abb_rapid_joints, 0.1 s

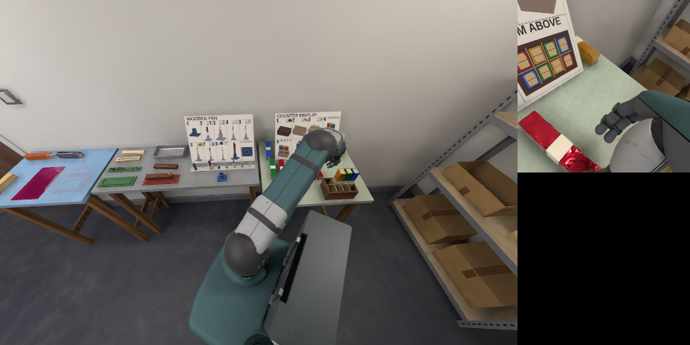R joints 104 61 71 23 41, -75 -680 102, 40 -3 -92, -70 -66 -28, 47, tips 15 16 124, 24 78 125, 6 78 125. Torso joints 708. Base. Head -64 50. Camera -25 104 855, 28 -58 -77, -90 -44 0
MoveAbsJ [104.0,60.5,70.5,23.3,40.7], vmax, fine, tool0;
g_MoveTo 47.1;
Set_thumb [14.9,15.8,124.4];
Set_index [23.9,77.8,125.4];
Set_middle [6.4,77.9,125.0];
Set_torso [708.0];
Set_base [0.0,0.0,0.0];
Set_head [-64.0,50.1];

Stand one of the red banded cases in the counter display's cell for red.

g_MoveTo 47.5;
Set_thumb [15.0,15.5,124.4];
Set_base [20.7,-0.3,-1.6];
